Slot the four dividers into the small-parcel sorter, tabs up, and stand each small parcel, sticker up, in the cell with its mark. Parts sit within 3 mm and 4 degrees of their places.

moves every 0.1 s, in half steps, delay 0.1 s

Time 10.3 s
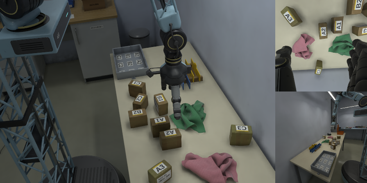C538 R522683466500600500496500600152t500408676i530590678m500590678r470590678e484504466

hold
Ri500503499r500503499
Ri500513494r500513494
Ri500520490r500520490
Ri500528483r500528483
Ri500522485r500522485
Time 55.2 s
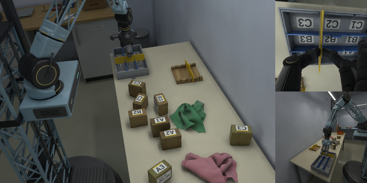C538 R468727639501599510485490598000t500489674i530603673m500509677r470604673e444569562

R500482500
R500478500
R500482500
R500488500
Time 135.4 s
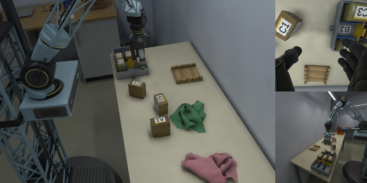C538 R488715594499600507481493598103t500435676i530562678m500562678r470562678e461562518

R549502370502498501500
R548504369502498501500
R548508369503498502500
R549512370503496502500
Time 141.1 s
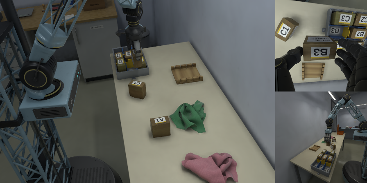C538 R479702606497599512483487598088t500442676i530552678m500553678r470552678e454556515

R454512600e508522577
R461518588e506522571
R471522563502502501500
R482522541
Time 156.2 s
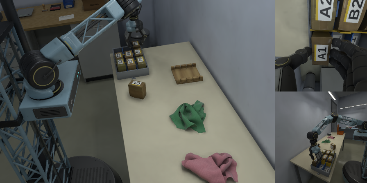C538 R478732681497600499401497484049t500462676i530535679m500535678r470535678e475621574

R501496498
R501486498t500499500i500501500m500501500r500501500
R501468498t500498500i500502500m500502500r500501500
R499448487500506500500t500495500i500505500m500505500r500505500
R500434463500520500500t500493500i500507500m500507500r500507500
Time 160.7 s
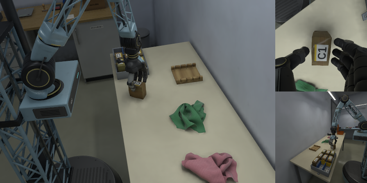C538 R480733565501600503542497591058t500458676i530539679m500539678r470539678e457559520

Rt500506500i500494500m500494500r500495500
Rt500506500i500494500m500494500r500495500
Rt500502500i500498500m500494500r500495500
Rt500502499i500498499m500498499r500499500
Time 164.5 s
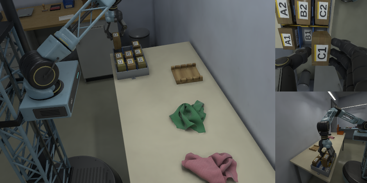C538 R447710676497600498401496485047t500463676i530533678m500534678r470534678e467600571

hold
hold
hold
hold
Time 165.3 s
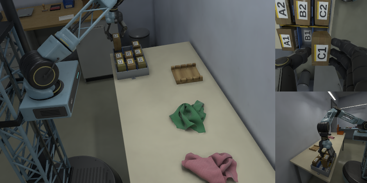C538 R447713676496600498401496485047t500463676i530533678m500534678r470534678e468601571

R500562500r500498499
R500568500t500506499i500497499
R498562499r500498500
R498548499e507530510
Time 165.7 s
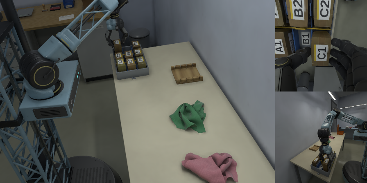C538 R447725676496600498401496485048t500463676i530533678m500534678r470534678e469607573

R498530499
R501518498t500505499
R500506500
hold
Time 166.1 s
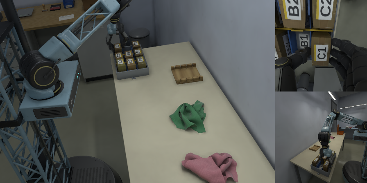C538 R447732675496600498401496485048t500463676i530534678m500534678r470534678e470612575

hold
hold
Rt500503500i500498500m500499500r500499500
Rt500501500i500499500m500499500r500499500
R500496500t500499500i500501500m500501500r500501500
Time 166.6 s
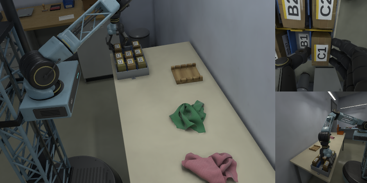C538 R447732676496600499401496485049t500462676i530534678m500534678r470534678e470611575

R498492499
R498484499t500499500i500501500m500502500r500502500
R501472498t500499500i500502500r500502500
R501454498t500495500i500505500m500505500r500505500
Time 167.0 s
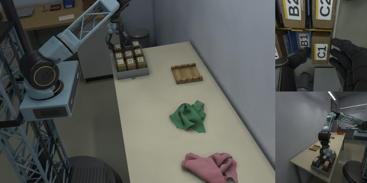C538 R447729675496600499401496485052t500461676i530535678m500536678r470536678e469610574

R500438500500502497500t500494500i500507500m500506500r500506500
R497424500501500496500t500496500
R497418500501500496500e487456483
R498422499
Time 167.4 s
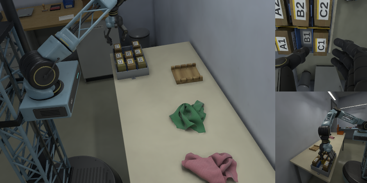C538 R447715676498600499401498485061t500456676i530541678m500541678r470541678e467601571

R501434498500500497500
R500452500
R500466500501500498500
R501484498
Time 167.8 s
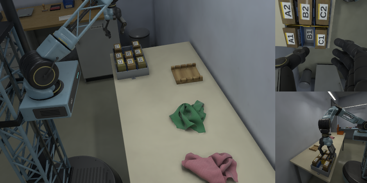C538 R446705676500600499401500485062t500456676i530542678m500541678r470542678e465596569

hold
hold
hold
R500504500498500499500
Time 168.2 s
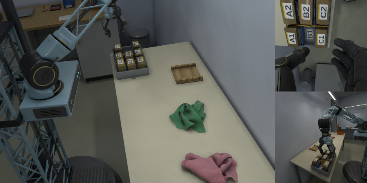C538 R447704676500600500401500485062t500456676i530542678m500541678r470542678e465595569

R500510500
hold
R500504500
hold
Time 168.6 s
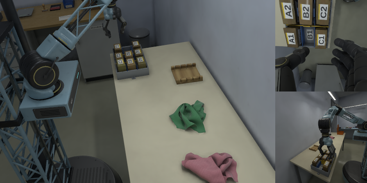C538 R447705676500600499401500485062t500456676i530542678m500541678r470542678e465596570

hold
hold
R500500497
R500500497502500501500
hold
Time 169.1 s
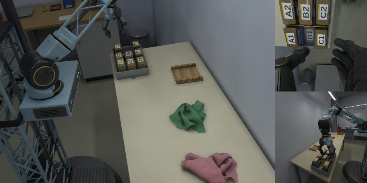C538 R447705676500600499401500485062t500456676i530542678m500541678r470542678e465596569

hold
R500500500
hold
hold
R497496488500500503500t500497500i500503500m500503500r500503500
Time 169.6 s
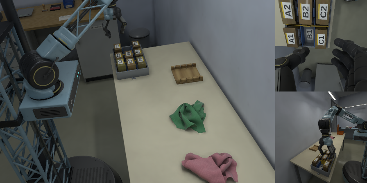C538 R447705676500600500401500485062t500456676i530542678m500541678r470542678e465596569

R492494474498500506500t500496500i500504500m500504500r500504500
R488502455499500512500
R483516441497500518500e539508457
R480530426496500522500e552518446
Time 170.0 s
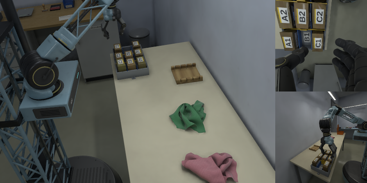C538 R445705670494600499401494485068t500453676i530545678m500545678r470545678e467595566

R478538418495500524500
R475544415496500526500
R475546418496500526500
R480546429496500522500
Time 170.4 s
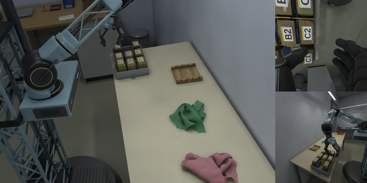C538 R439714652476597497404476485069t500453676i530545678m500545678r470545678e480600552

R483542441497500518500
R488534459498500513500
R494524474497500510500
R497514488
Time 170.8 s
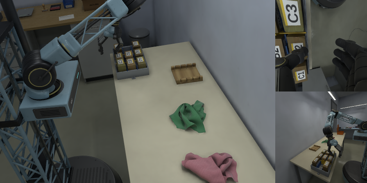C538 R436721642467594495407467486069t500453676i530545678m500545678r470545678e485605546

hold
hold
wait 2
R500502500
R500506500
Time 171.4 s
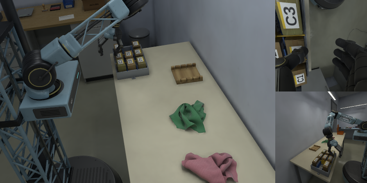C538 R436722642466594495407466486069t500453676i530545678m500545678r470545678e486606546

R501510498
R501510498
R500510497
R498508499
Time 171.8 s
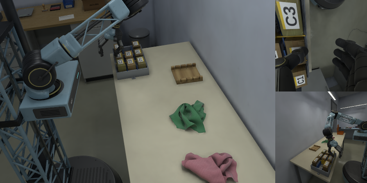C538 R436724642466594495407466486069t500453676i530545678m500545678r470545678e486607546

R500506500
R500504500
hold
R498502499
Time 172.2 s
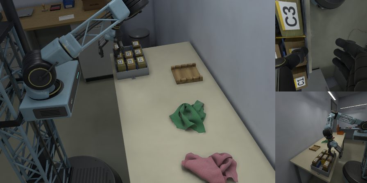C538 R436725642466594495407466486069t500453676i530545678m500545678r470545678e486607547

R500500500
hold
hold
Rt500499499
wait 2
R500500503
R504500505
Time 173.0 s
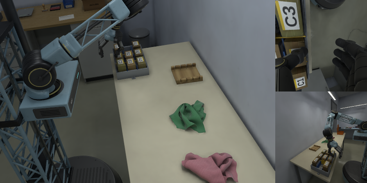C538 R436725642466594495407466486070t500452675i530545678m500545678r470545678e486608547

R505500506t500500501
R504500505
R504500505
R504500505
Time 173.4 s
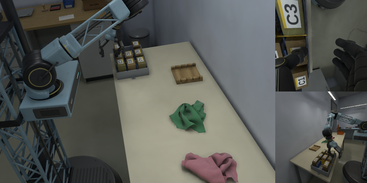C538 R437725643466594495407466486069t500453676i530545678m500545678r470545678e486608547

hold
R502500501
R500498500
R500492500
R500476500t500498500
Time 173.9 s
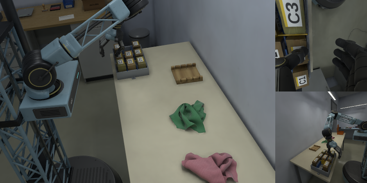C538 R437725644466594495407466486069t500453676i530545678m500545678r470545678e486608548

R500460500t500499500
R500444500
R500440500
R500458500
